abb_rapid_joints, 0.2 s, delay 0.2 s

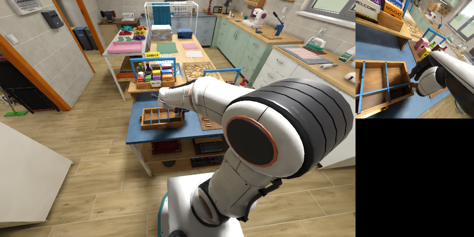R joints -22 0 127 -68 51 86, 557 69 103, 7 -3 -100, 77 -63 7, 14, tips 21 49 176, 33 84 178, 9 84 178, -14 57 94, -30 55 84. Torso joints 484. Base. Camera 18 148 686, 64 -7 -76, -11 -99 0
MoveAbsJ [-21.6,-0.3,127.1,-68.2,51.2,85.8], vmax, fine, tool0;
g_MoveTo 14.2;
Set_thumb [20.9,48.5,176.4];
Set_index [33.4,83.8,178.2];
Set_middle [9.1,84.2,177.6];
Set_ring [-14.3,56.9,94.0];
Set_little [-30.3,55.3,84.3];
Set_torso [483.8];
Set_base [0.0,0.0,0.0];

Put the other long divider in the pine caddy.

MoveAbsJ [-21.1,4.4,121.6,-68.8,65.3,90.8], vmax, fine, tool0;
Set_thumb [20.7,48.5,176.4];
Set_index [33.4,83.7,178.2];
Set_middle [9.1,83.5,178.3];
Set_ring [-14.4,56.9,93.9];
Set_little [-29.9,55.3,83.9];
